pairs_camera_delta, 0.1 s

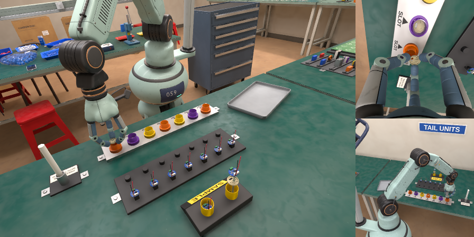R -200 63 599, 9 82 56, 31 51 -80, 21, tips 0 -19 146, 16 9 147, -16 9 147. Base. Camera 439, -9 -82 -57

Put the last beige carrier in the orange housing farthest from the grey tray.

position x=-5 y=-3 z=+10 rotation rx=+0.2 ry=-2.8 rz=-2.1 grip=-15 thumb thumb_x=+0 thumb_y=+1 thumb_z=-1 index index_x=-3 index_y=-2 index_z=-2 middle middle_x=+2 middle_y=-1 middle_z=-1 | base forward=+0 left=+0 turn_left=+0.0
